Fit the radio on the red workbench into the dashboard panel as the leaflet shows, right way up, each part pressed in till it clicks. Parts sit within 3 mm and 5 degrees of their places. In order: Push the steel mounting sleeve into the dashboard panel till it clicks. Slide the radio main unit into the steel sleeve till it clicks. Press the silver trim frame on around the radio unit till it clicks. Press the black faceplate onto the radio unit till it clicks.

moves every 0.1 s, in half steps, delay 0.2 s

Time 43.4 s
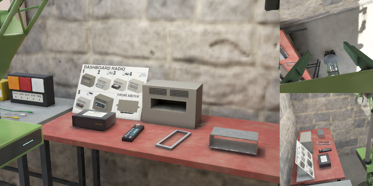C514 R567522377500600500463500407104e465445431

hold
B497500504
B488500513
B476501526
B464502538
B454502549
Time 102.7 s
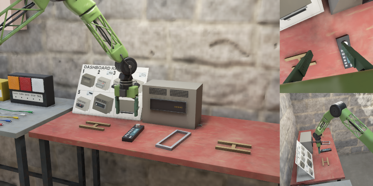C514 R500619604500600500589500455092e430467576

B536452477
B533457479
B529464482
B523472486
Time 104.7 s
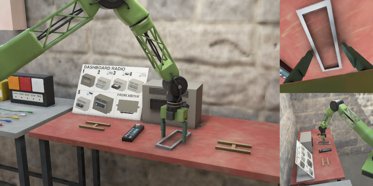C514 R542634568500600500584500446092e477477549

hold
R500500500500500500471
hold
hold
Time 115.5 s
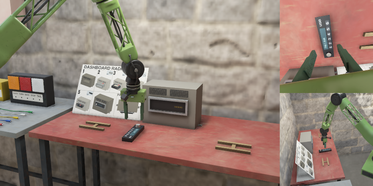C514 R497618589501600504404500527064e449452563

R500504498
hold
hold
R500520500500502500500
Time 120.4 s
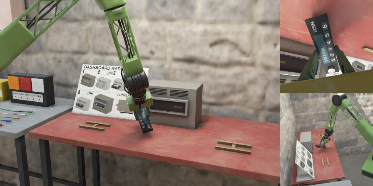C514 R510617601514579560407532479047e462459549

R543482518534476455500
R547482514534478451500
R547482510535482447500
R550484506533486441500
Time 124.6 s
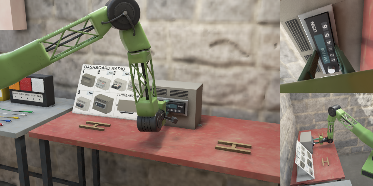C514 R539607615539500592500600500049e487495549

hold
R500502498
R493500485
R487498469498500500500
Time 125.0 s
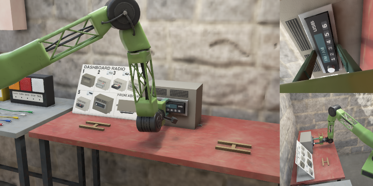C514 R539608615539500592500600500063e488495549

R480492450494500503500
R475486442488500505500
R473480439486500505500
R475482446485500507540
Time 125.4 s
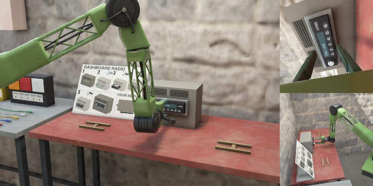C514 R535606605539505592498600495063e486490541

R482486456490500505540
R487488469494498503540
R491496483496498502534
hold
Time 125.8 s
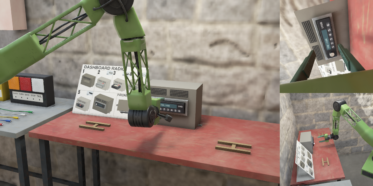C514 R530603594538514591494599487090e483481533

R500500500500500500500
hold
hold
hold
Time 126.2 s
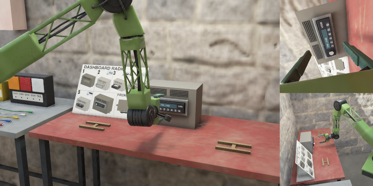C514 R530603594539514591494599487104e483480532

hold
hold
hold
hold
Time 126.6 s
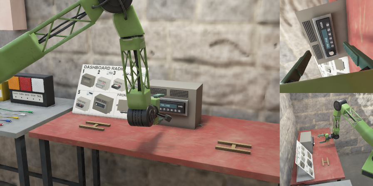C514 R530602594538514591494599487104e483480532

hold
hold
hold
hold
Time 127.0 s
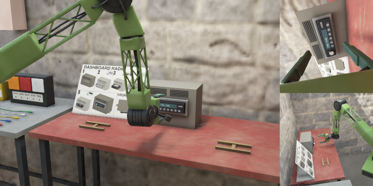C514 R530602594538514591494599487104e483480532

done
